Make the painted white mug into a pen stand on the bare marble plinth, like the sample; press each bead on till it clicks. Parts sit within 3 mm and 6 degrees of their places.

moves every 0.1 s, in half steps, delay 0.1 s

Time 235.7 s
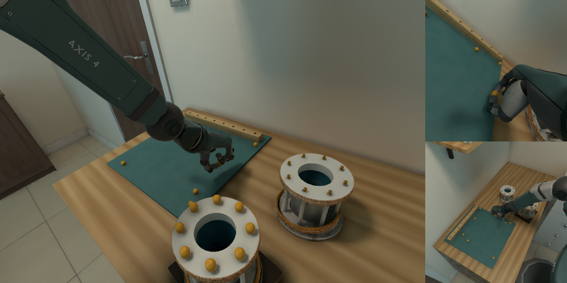C535 R494596364503600502581496559003t518533607i518557608m507543569e428475311

R579442455500516500500
R588452450500516500500
R592458449500516500500
R590460447500514500500
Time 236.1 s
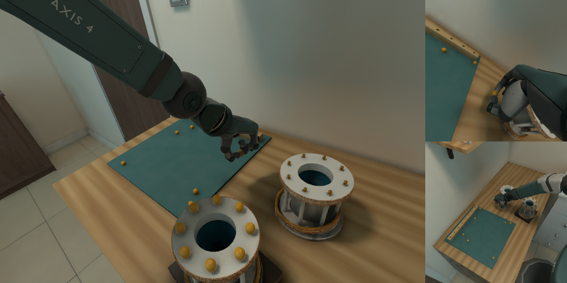C535 R510583354503600502587496550003t518533607i518557608m507543568e429471304

R590460447499514499500
R592460446500514500500
R590462447500514500500
R589464449501514499500
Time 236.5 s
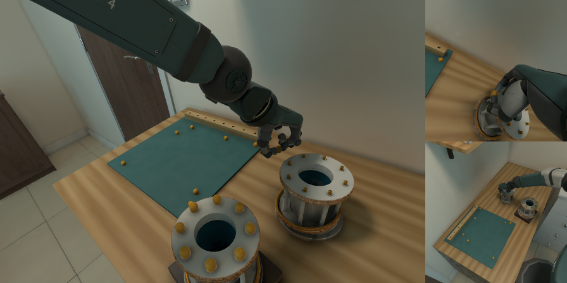C535 R529574343503600501592497540003t518533607i518557608m507543568e435474298

R585470450501512499500
R575486457499510499500
R562500463499508499500
R540512476
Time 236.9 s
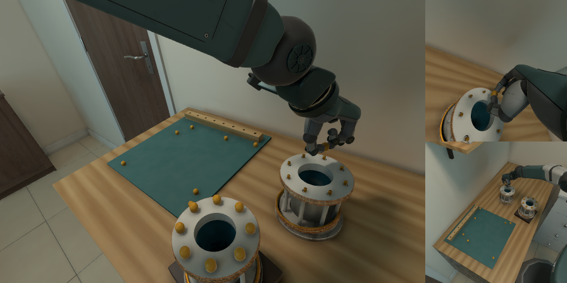C535 R547568333503600501595497531003t518533607i518557608m507543568e442481295

R519518488
R506514494
R501506499
hold
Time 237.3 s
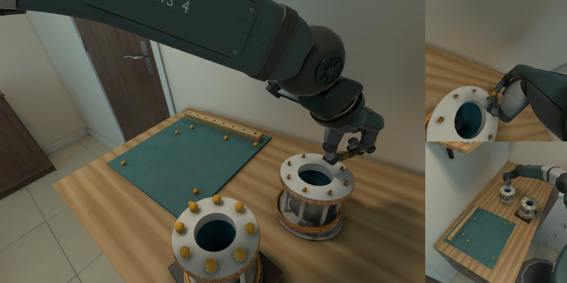C535 R552571330503600501596497529003t518533607i518557608m507543568e446486294

hold
R500510500500502500500
R500520497501502501500
R500520497
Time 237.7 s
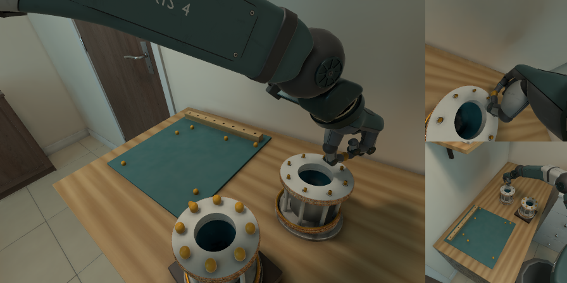C535 R552573330503600501596497529003t518533607i518557608m507543568e446487294

R500512500
R500508500
R500508500
R500510500
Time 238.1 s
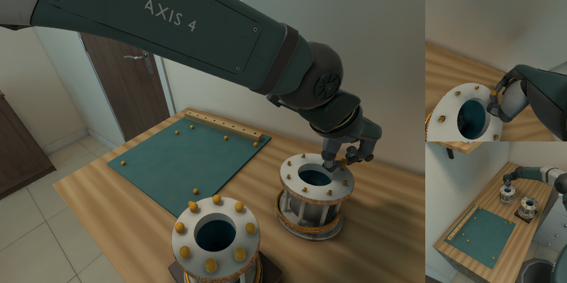C535 R552575330503600501596497528003t518533607i518557608m507543568e447488294

R500512500
hold
hold
hold
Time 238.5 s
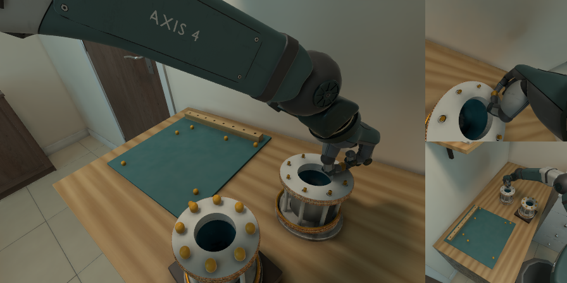C535 R552578330503600501596497528003t518533607i518557608m507543568e447489294

hold
Rt500501499i500499499
R500498500t499500500i500499500
R500496500t500498500i500502500
